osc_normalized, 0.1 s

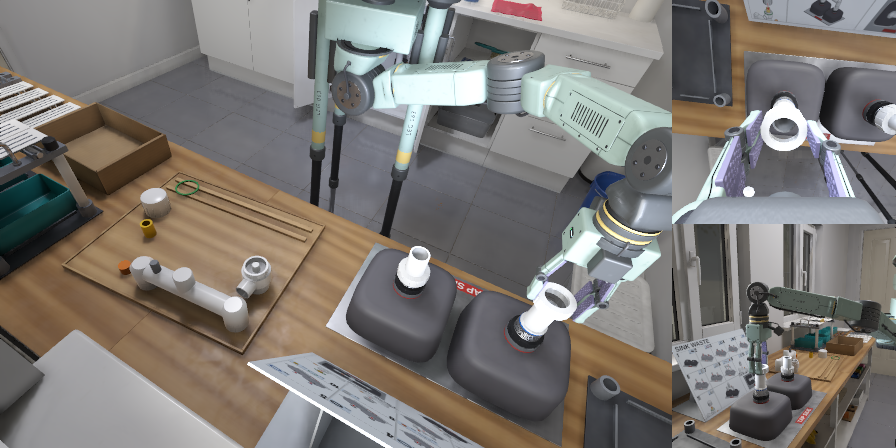R 688 431 214, 0 0 -100, -10 -100 0, 54. Base. Camera 1087 167 659, -68 -15 -72, -29 95 7

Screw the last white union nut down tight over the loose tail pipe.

[0.002, -0.001, -0.031, 0.000, 0.000, 0.000, 0.27, 0.000, 0.000, 0.000]
